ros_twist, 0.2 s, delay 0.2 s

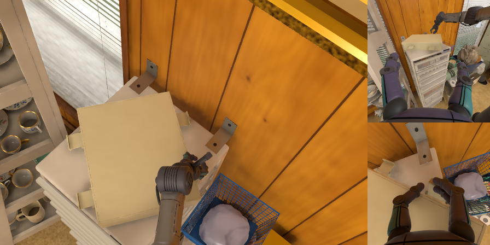R 426 -545 79, 50 -44 -75, -79 -59 -18, 12, tips 0 -12 96, 8 11 97, -8 11 97. L 284 71 161, 28 -96 -7, -95 -27 -14, 83, tips 0 50 96, 8 -49 97, -8 -49 97. Camera 58 -375 1032, 45 -14 -88, -11 -99 10

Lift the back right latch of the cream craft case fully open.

right_twist: {linear: {x: 0.008, y: -0.036, z: -0.058}, angular: {x: 0.00, y: 0.00, z: 0.00}}
right_gripper: {position: 0.013}
right_thumb: {thumb_x: 0.000, thumb_y: 0.000, thumb_z: 0.000}
right_index: {index_x: 0.000, index_y: 0.000, index_z: 0.000}
right_middle: {middle_x: 0.000, middle_y: 0.000, middle_z: 0.000}
left_twist: {linear: {x: 0.000, y: 0.000, z: 0.000}, angular: {x: 0.00, y: 0.00, z: 0.00}}
left_gripper: {position: 0.083}
left_thumb: {thumb_x: 0.000, thumb_y: 0.000, thumb_z: 0.000}
left_index: {index_x: 0.000, index_y: 0.000, index_z: 0.000}
left_middle: {middle_x: 0.000, middle_y: 0.000, middle_z: 0.000}
